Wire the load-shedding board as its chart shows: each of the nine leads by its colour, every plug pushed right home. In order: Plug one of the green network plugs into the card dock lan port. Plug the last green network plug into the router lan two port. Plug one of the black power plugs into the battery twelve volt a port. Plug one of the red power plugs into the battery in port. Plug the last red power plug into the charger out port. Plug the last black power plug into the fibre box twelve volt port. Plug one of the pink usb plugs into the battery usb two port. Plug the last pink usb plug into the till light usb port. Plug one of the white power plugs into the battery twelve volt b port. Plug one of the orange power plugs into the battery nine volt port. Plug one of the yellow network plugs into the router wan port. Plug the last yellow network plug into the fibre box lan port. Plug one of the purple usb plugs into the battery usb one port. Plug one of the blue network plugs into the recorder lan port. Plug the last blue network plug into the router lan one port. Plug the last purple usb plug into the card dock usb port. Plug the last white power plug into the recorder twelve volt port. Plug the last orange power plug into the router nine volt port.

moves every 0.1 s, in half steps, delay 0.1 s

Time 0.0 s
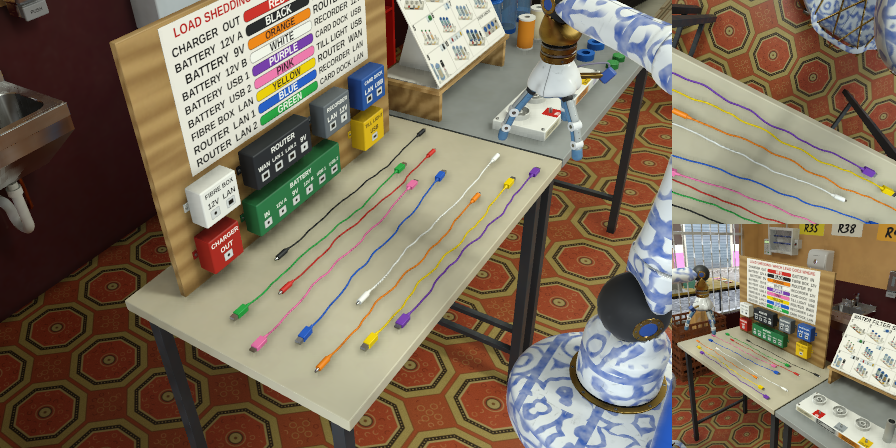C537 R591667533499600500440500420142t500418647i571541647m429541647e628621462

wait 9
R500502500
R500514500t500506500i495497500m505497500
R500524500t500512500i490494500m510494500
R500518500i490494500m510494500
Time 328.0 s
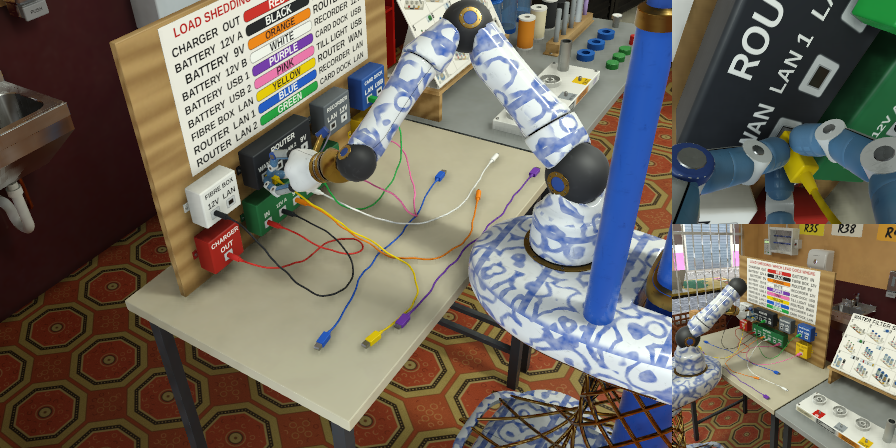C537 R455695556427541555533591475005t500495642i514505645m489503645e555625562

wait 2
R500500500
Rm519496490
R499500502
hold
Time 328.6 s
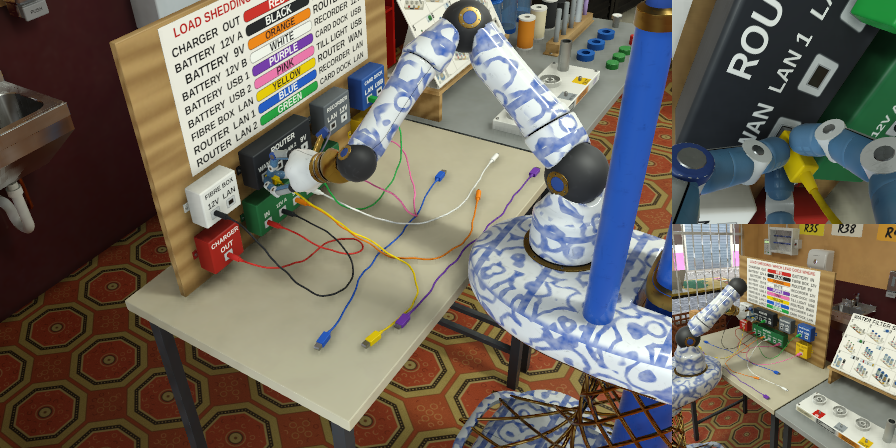C537 R455695556427541555533591475005t500495642i514505645m489503645e555625562

R498500503t500501499i489497495m511497494
R494500505t500501500i498500499m502500499
R491500508t500499500i501500500m499500500
Rt500498500i501501500m499501500
Rt500497500i501501500m499501500
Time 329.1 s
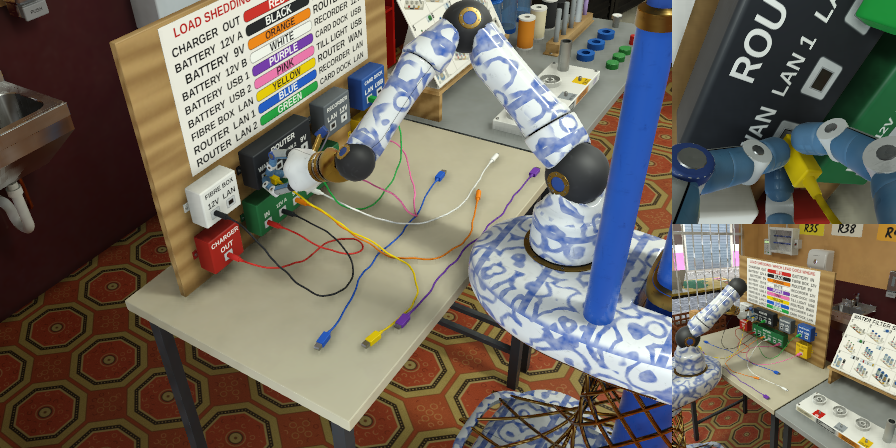C537 R454695557427541555533591475007t500495642i515505645m487504646e555625562

Rt500497501i502502500m498502500
Rt500492502i504504500m496504500
Rt500490503i504505501m495506500
Rt500490504i502504502m497505501
Rt500491503i500502501
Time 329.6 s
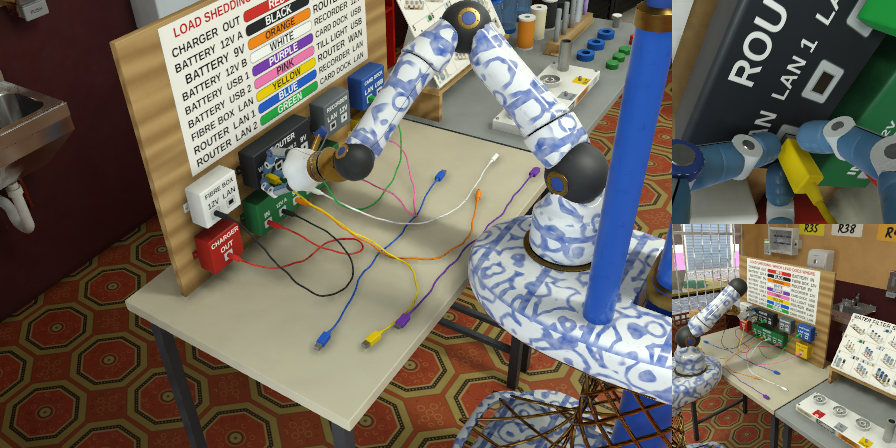C537 R454696557427541555533591475017t500488643i518508645m483507646e555625562

Rt500490504i499500501
Rt500489504i499500500
R499500502502502501500t500489504
R502500501505500504500t500488504
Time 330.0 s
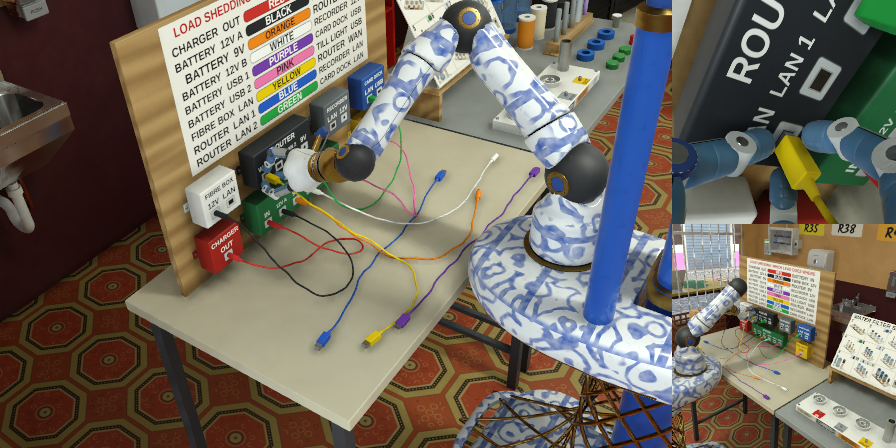C537 R455696557427541555533591475022t500485644i519510646m482510647e555625562

R507502498507500508500t500488504
R512504494509500512500t500488504
R516508492509498514500
R517508491511498516500t500500501
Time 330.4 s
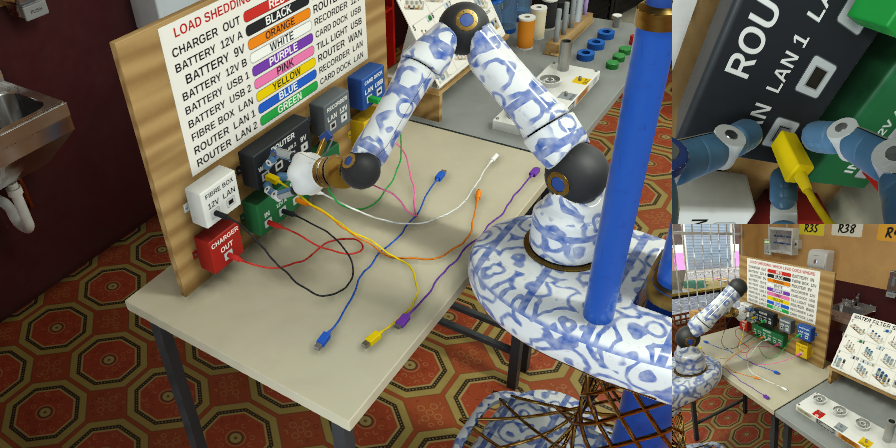C537 R456696556425535557528594480030t500474648i518511646m482510647e553626562

R519506489512498517500t500506498
R518506486512498517500t500508498
R517506491509500514500
R513504493507500510500
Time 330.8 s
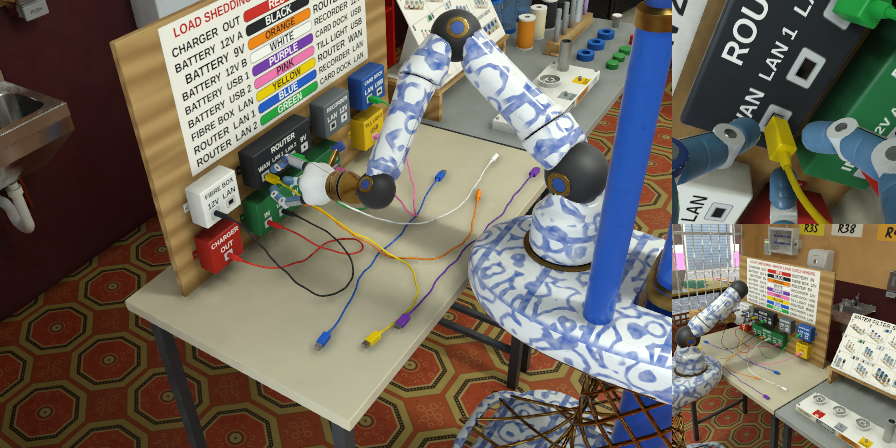C537 R460697553421521557517598488028t500476647i518511646m482510647e550629562

R508504496505500506500
R504502498
R501500498502500501500
R500500500
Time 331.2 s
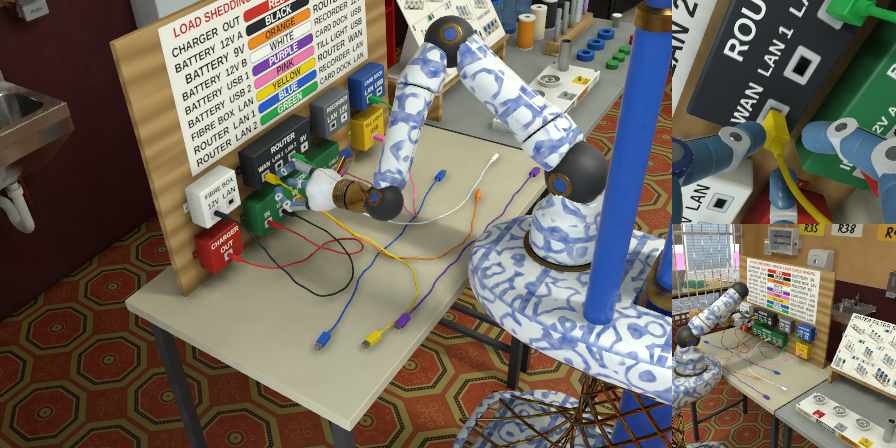C537 R462698552420514558511599492026t500479647i518511646m482510647e548632561

hold
R500500500t500505500i497498500m504498500
R498500499i496498500
R497500498t500506500i496498500m504498500
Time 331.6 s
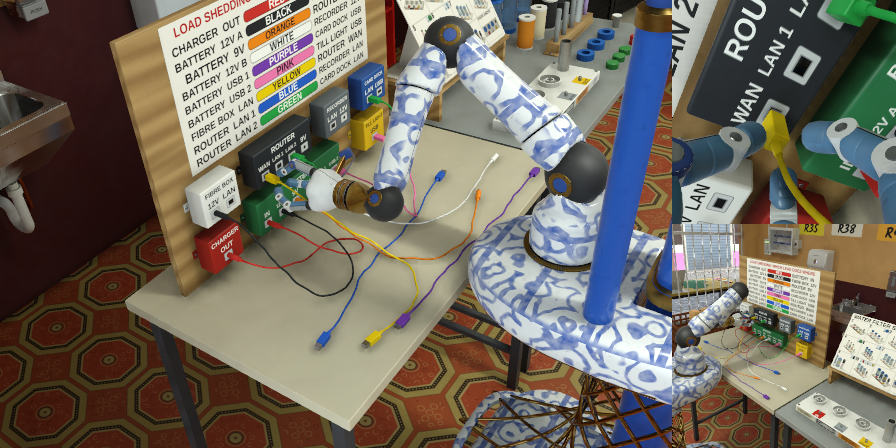C537 R462698552419514558511599492025t500480647i518510646m482510647e547632561

R498500496t500506500i496498500m505498500
R500500497t500505500i496498500m504498500
Rt500506500i496498500m504497500
R500498500t500506500i496497500m505497500
